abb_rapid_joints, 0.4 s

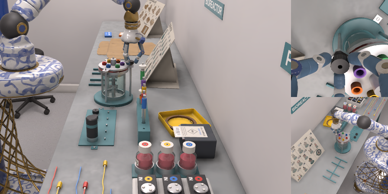R joints -59 49 -61 97 47 64 154, 521 150 194, 0 0 -100, -99 -17 0, 29, tips 0 -22 147, 20 12 147, -19 11 147. Torso joints 579. Base. Camera 705 -1297 668, -7 91 -41, 100 9 3
MoveAbsJ [-58.7,49.1,-60.9,96.7,47.4,63.9,153.7], vmax, fine, tool0;
g_MoveTo 28.8;
Set_thumb [0.0,-22.3,147.0];
Set_index [19.8,11.6,146.9];
Set_middle [-19.1,10.9,146.6];
Set_torso [578.7];
Set_base [0.0,0.0,0.0];

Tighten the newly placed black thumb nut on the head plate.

MoveAbsJ [-57.8,47.7,-59.3,96.7,45.5,63.1,146.0], vmax, fine, tool0;
g_MoveTo 31.5;
Set_thumb [0.0,-23.6,147.0];
Set_index [20.3,11.8,146.8];
Set_middle [-20.3,12.0,146.7];
Set_base [0.2,0.0,0.0];
